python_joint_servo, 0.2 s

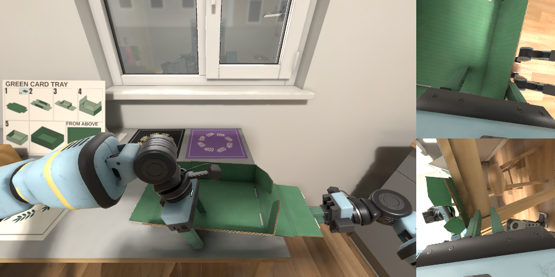R joints 59 52 -22 91 122 -74 12, 520 -263 740, 8 93 -35, -3 -35 -94, 20. L joints 121 29 -82 109 93 -77 -15, 466 20 798, -5 -35 -94, -100 8 2, 75. Torso joints 252. Base. Head 0 31. Camera 249 0 1174, 85 0 -52, 0 -100 0
right.servo_j([1.028, 0.904, -0.378, 1.584, 2.127, -1.296, 0.212])
right.gripper.move(0.020)
left.servo_j([2.106, 0.507, -1.439, 1.911, 1.631, -1.339, -0.263])
left.gripper.move(0.075)
torso.move(0.252)
base.move(0.000, 0.000, 0.000)
head.move(-0.001, 0.549)

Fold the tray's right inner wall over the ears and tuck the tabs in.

right.servo_j([1.031, 0.901, -0.380, 1.579, 2.127, -1.298, 0.212])
left.servo_j([2.095, 0.502, -1.451, 1.906, 1.614, -1.335, -0.265])
